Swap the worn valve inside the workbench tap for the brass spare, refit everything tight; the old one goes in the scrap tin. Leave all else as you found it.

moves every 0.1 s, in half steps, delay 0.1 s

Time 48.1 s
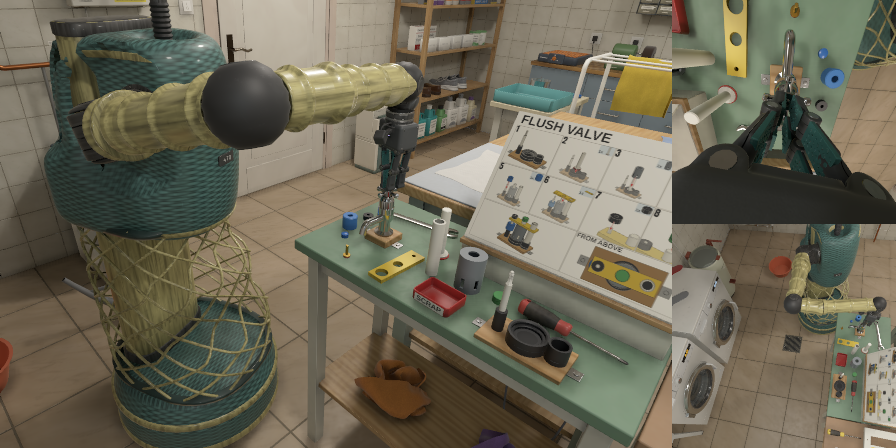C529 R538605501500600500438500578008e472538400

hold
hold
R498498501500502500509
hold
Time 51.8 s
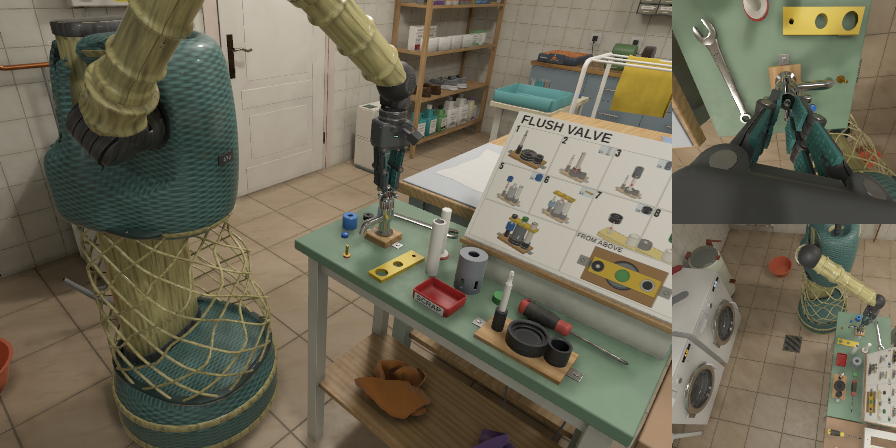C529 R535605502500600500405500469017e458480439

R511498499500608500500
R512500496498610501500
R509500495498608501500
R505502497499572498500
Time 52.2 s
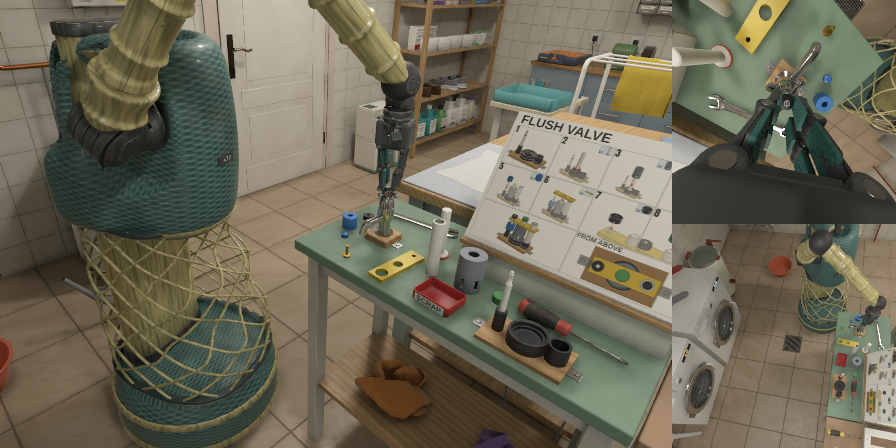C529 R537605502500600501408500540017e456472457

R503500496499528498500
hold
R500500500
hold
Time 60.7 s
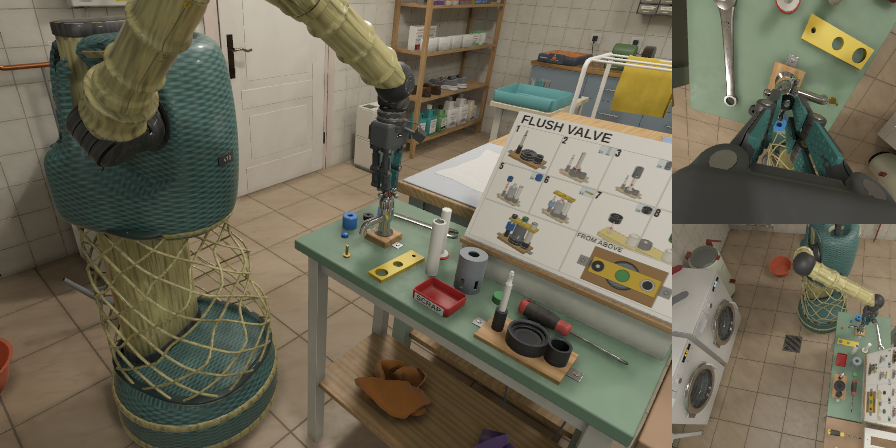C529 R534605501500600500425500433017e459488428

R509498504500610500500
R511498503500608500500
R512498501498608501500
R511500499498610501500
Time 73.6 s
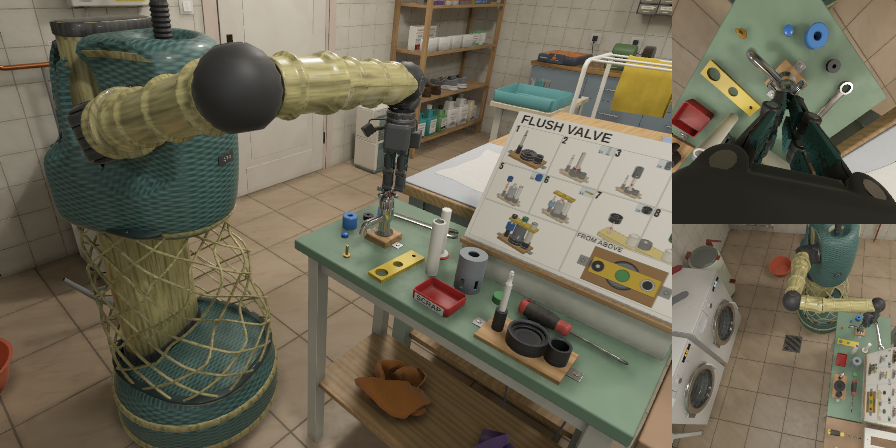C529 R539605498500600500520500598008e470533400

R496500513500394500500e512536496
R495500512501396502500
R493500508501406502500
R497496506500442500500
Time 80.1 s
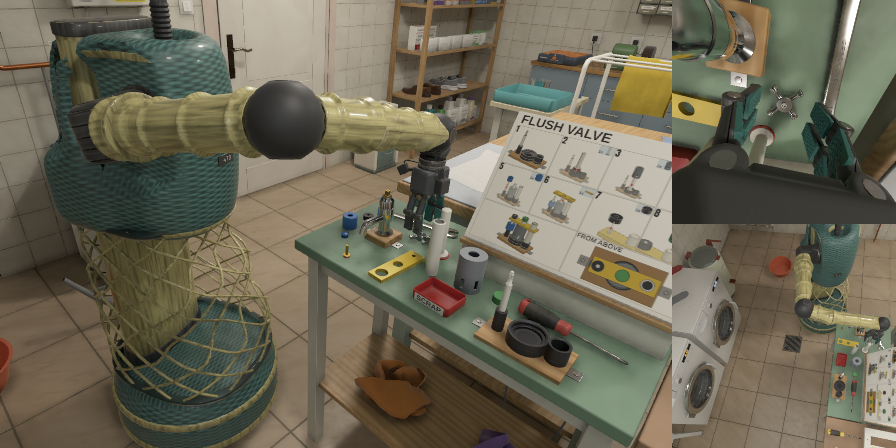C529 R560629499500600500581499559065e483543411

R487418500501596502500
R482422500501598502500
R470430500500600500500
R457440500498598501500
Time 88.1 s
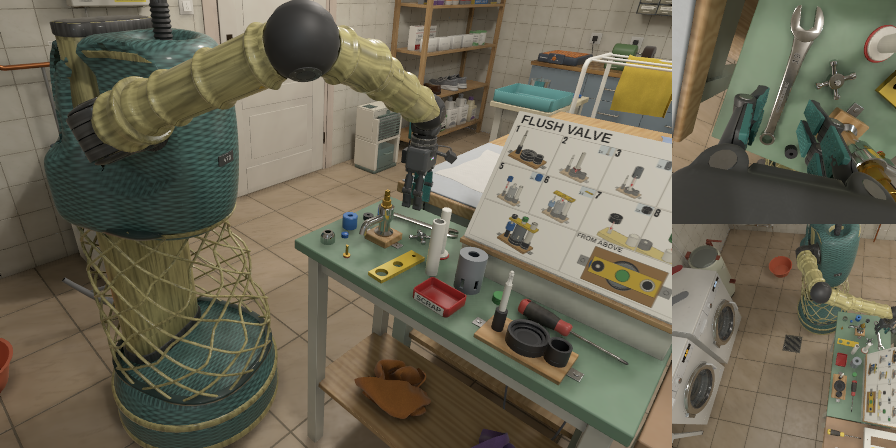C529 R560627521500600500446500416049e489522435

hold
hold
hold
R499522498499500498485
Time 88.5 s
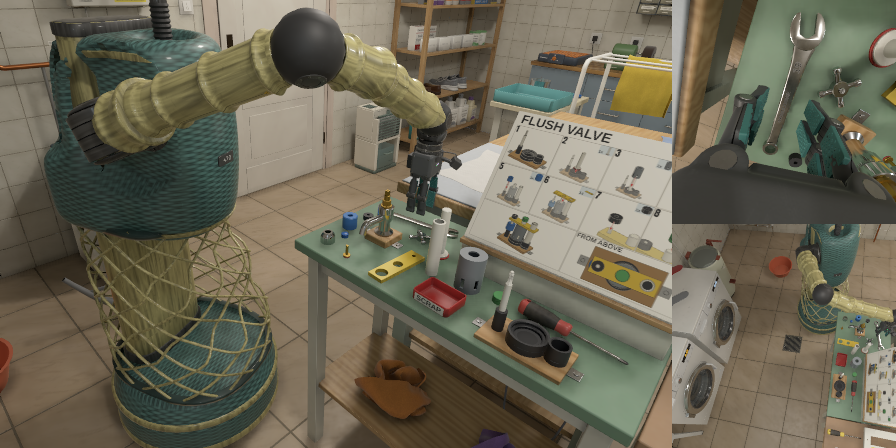C529 R562629521500600500444500417049e491524436

R496542497
R496548497
R498538496
R497528499
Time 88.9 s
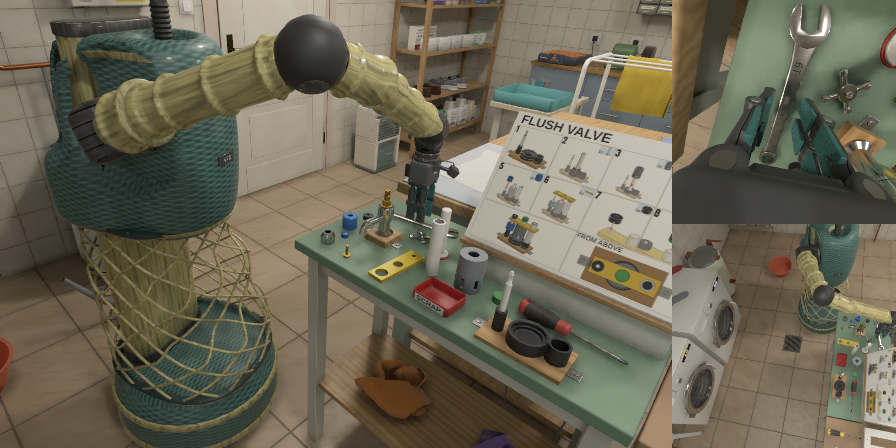C529 R562636520500600500444500417034e492527437

R498520501
R501510502
hold
R500502500
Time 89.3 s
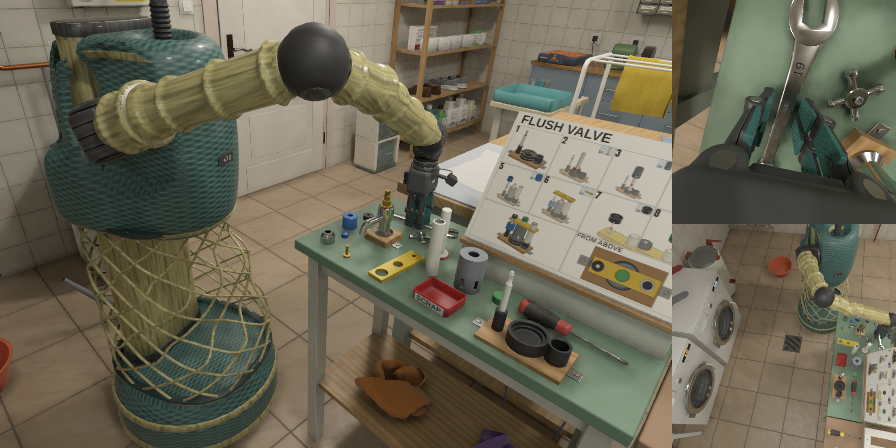C529 R561641520500600500444500417034e493529437

hold
R500502500500500500490
R500502500500500500490
R500502500500500500469
hold
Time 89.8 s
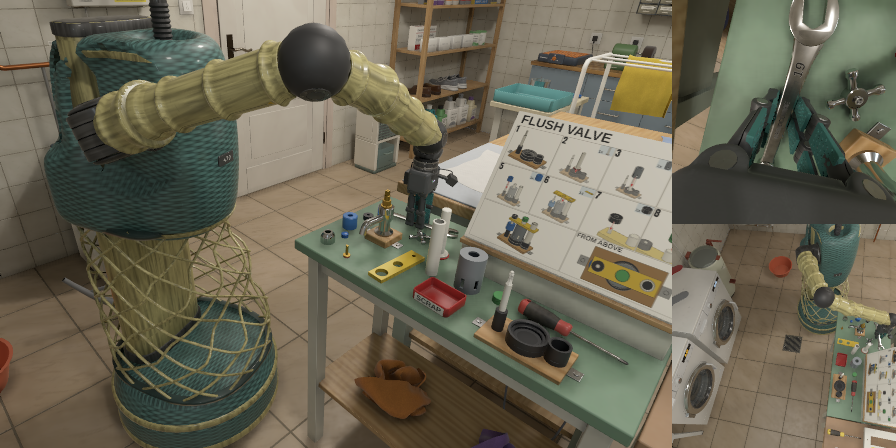C529 R561641520500600500444500417024e493529437

hold
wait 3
R500486500
R496468502500502500500
R480438510500522500500
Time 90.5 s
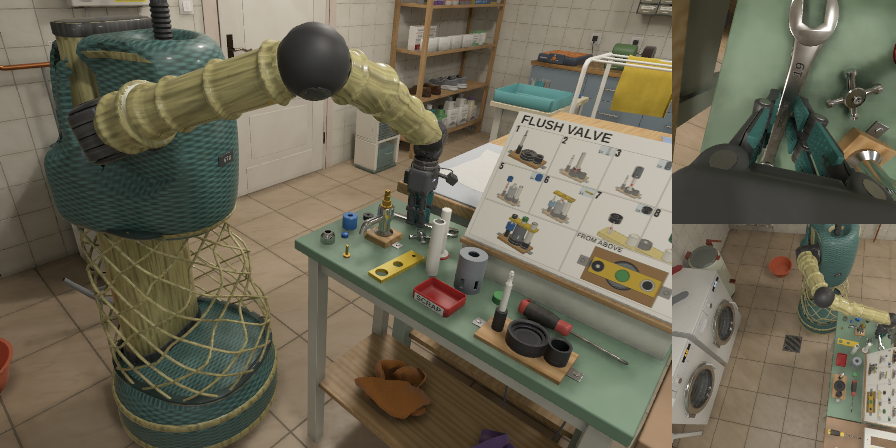C529 R561639520500600500444500417020e493529437

R458416519500544500500
R433410532500566500500
R416418542498582501500
R411432542498582501500
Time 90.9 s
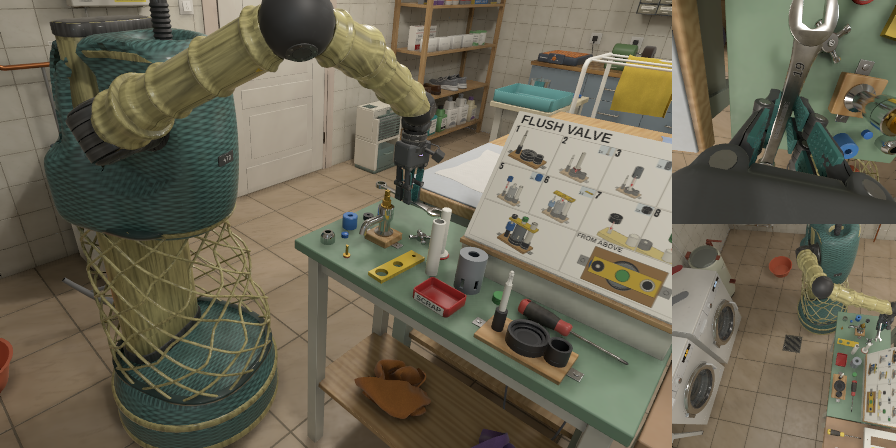C529 R553624524501600500422501438020e487514438

R418446538501574502500
R434466530501554502500
R454484520501536502500
R479504504499524503500
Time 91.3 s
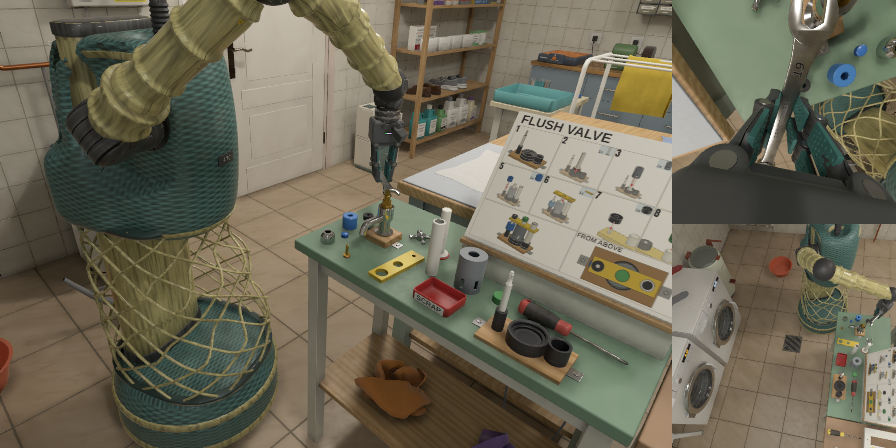C529 R535613532501600500401501489020e477495446

R496516488501516502500
R502514487500508500500
hold
hold
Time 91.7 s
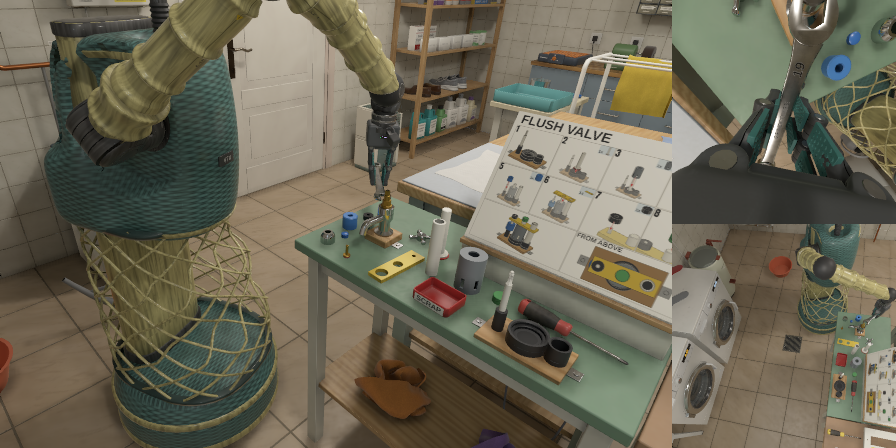C529 R533615531500600500400500500020e476494447

hold
R503500492
R504500487
R504498487
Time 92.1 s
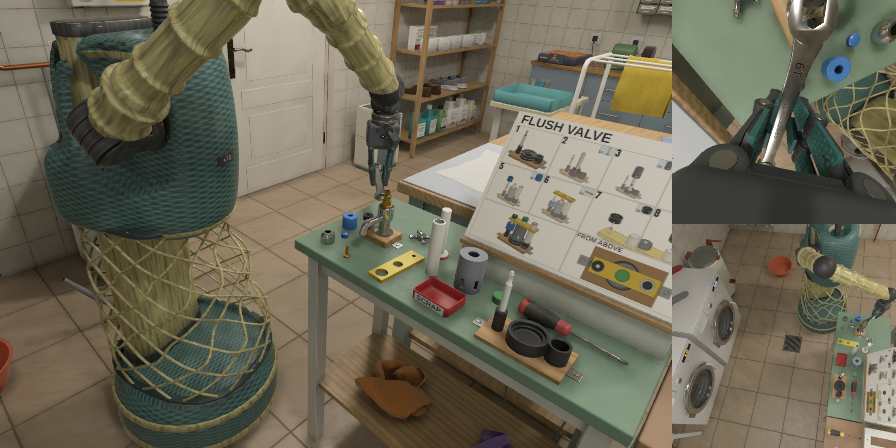C529 R534615530500600500400500499020e475493447

R502498487
R499500489500496500500
R499500485500492500500
R507498487500500500500
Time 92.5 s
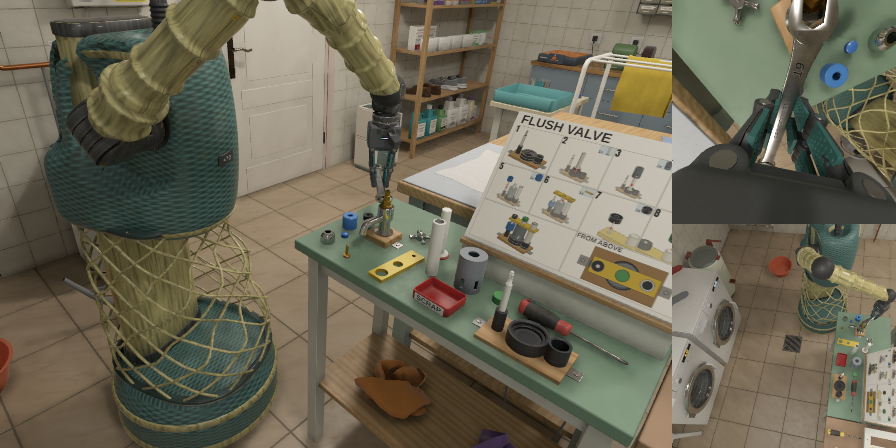C529 R534615528500600500400500498020e475494445

R515498490500510500500
R507500492500502500500
R495500491500490500500
R497498490499492498500
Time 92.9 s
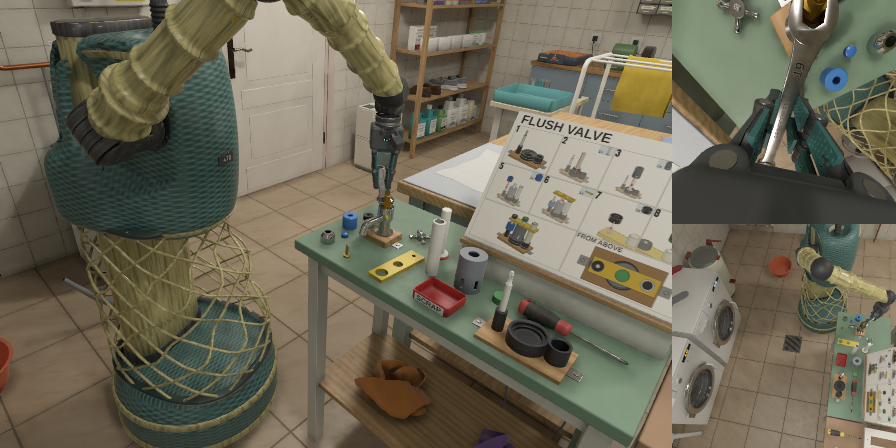C529 R535615525500600500400500500020e475494443

R504498495500500500500
hold
hold
hold
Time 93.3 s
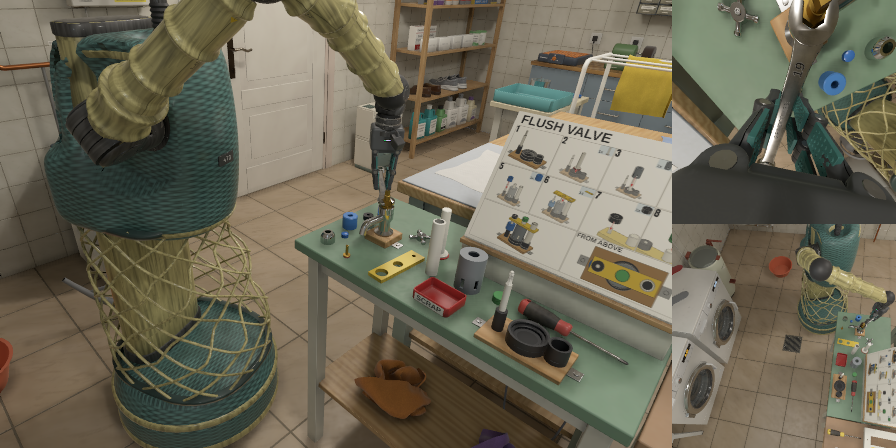C529 R535615524499600500400499500020e474494442

R494498501499490498500
R487498500499482498500
R483498498500478500500
R480498497500476500500
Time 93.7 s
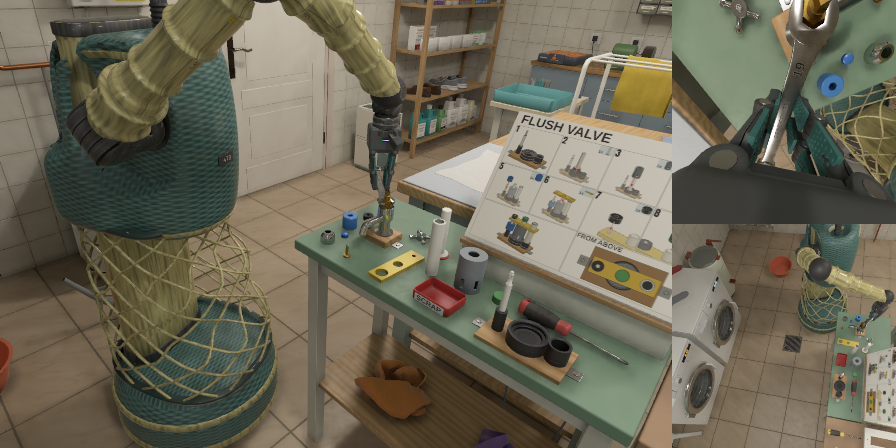C529 R534615524500600500400500495020e474494442

R480498497500474500500
R480498497501474502500
R481498494501474502500
R481500494498476501500
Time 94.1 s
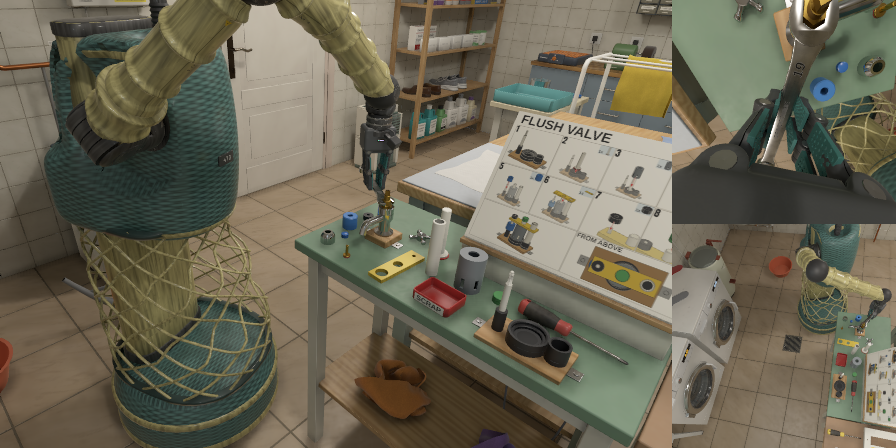C529 R529615523500600500403500477020e473495438

R483500493498476501500
R483500493498476501500
R483498493500476500500
R485498492500476500500
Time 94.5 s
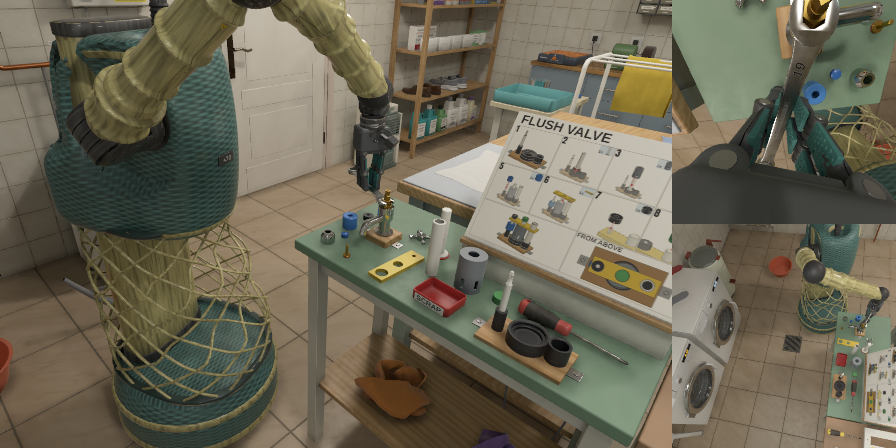C529 R525615522501600500408501462020e471496435

R485498492498478501500
R486498491498478501500
R486498490500478500500
R486498491500478500500
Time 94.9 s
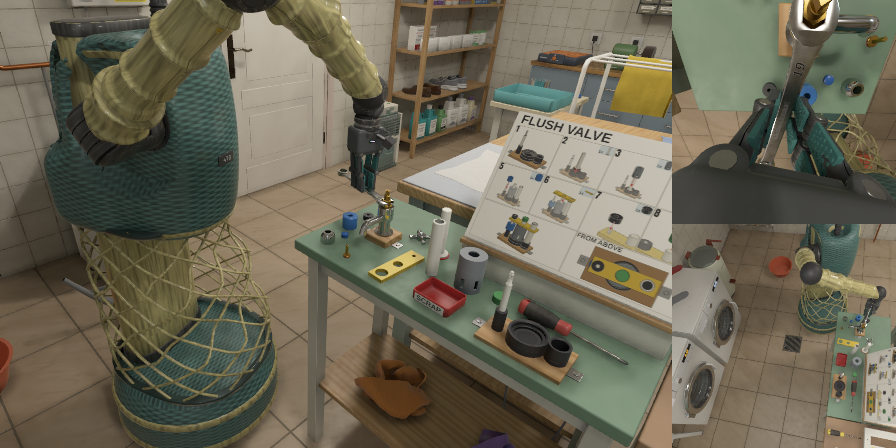C529 R522615520500600500415500448020e470497431

R491500496
hold
R501498502501498502500
hold
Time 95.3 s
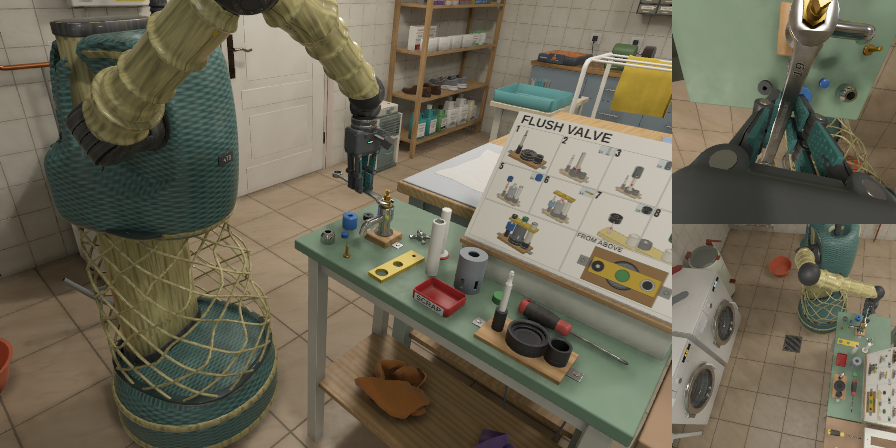C529 R520615519501600499419500442020e469498428

R501500502500498500500
R501500502
R499500503
R492498506
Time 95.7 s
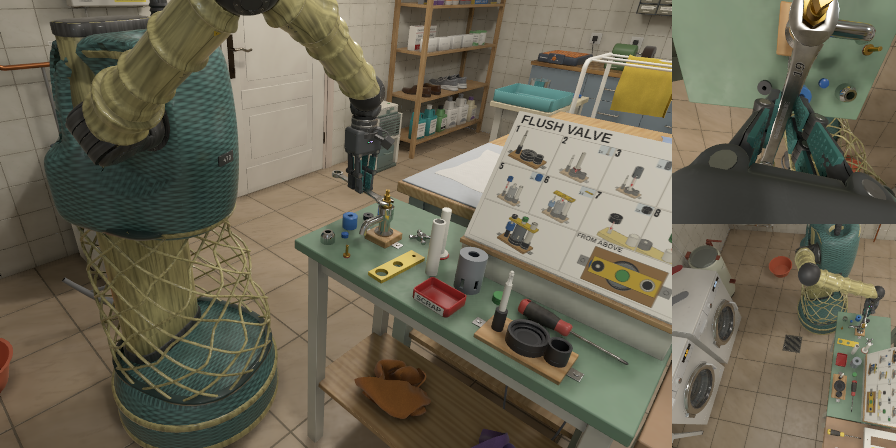C529 R520615519500600499419500441020e469498428

R486498512
R479498520
R472498524
R472492524
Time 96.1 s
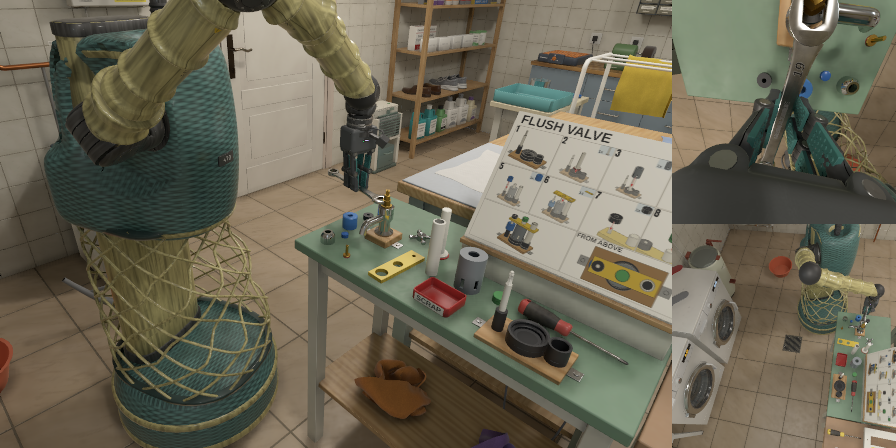C529 R517615522500600500419500441020e469497430

R477488521500496500500e499496503
R498488517e508506503
R526494516501496502500e515512508
R557508522501490502500
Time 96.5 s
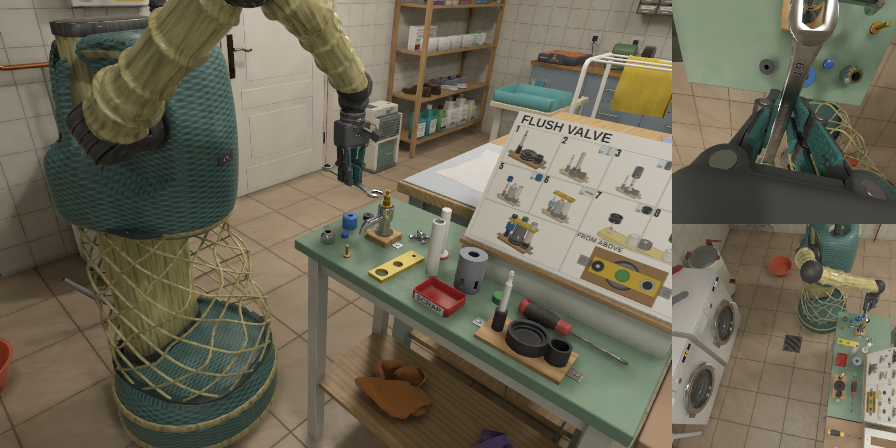C529 R515613526500600499421500439020e470496431

R578522529500486500500
R594532525499482498500
R601536517501480497500
R604538496501478497500
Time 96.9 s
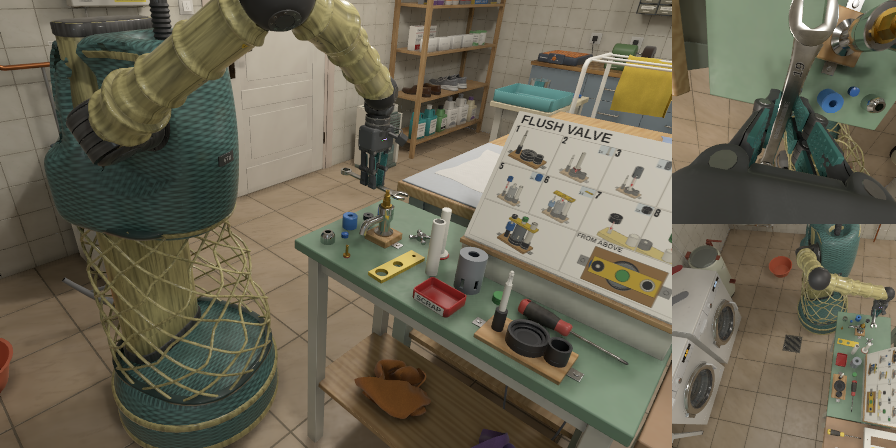C529 R532618531499600499428499430020e479504437

R602540476501478497500
R596542459501480497500
R586544448499482498500
R565548455499486498500
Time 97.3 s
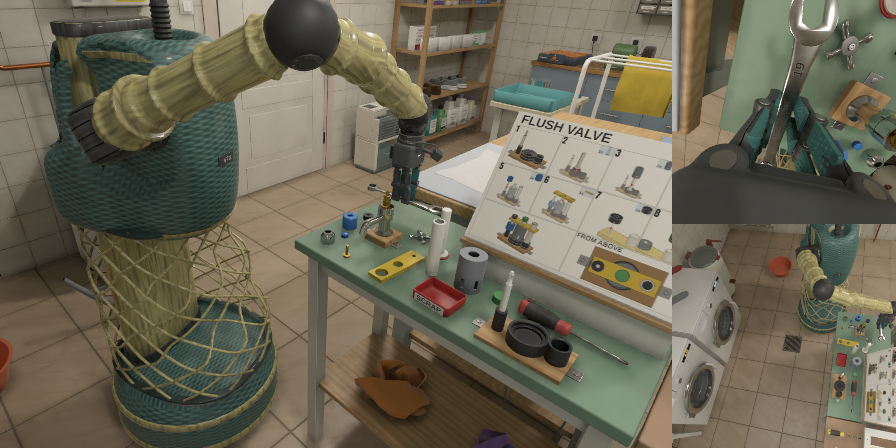C529 R553627526499600500440500420020e488518438

R543550471501492497500
R522544486
R506534495499498498500
R499526498
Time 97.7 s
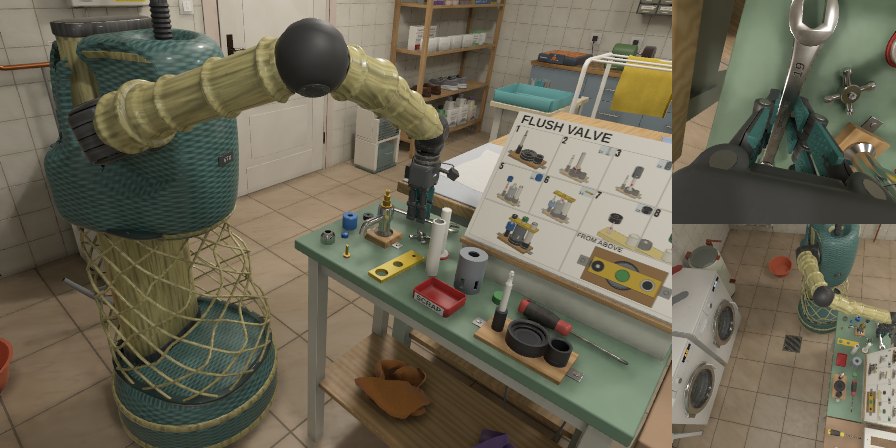C529 R561637521500600501444500417020e492527436

R499518498
R500508500
hold
hold
R500502500500500500516
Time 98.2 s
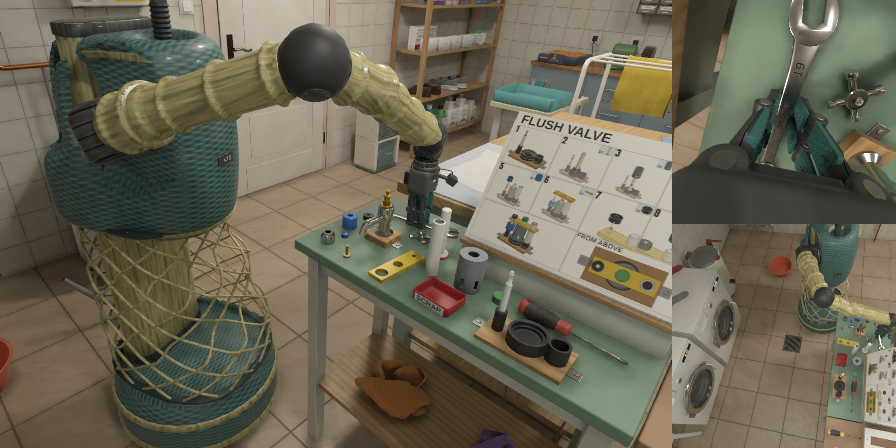C529 R561641520500600500445500417020e493529437

hold
hold
hold
R500496500
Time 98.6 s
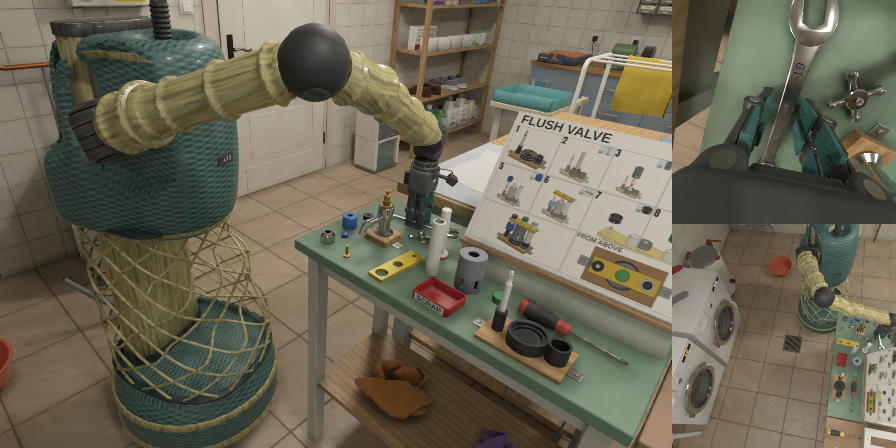C529 R562641520500600500445500417036e493529437

R500482500
R500456500500512500500
R497424499500534500500
R494402497500556500500
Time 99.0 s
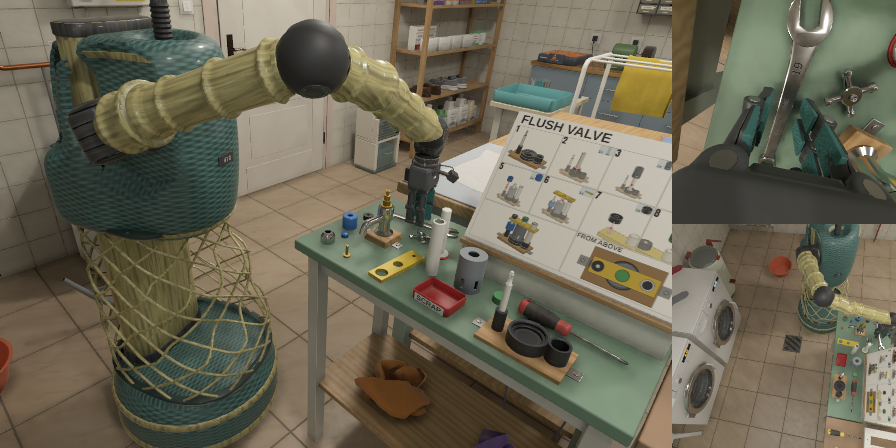C529 R562636520500600500442500419036e492527437

R488390490500576500500
R480394483500588500500
R469402475500594500500
R454418463499596503500
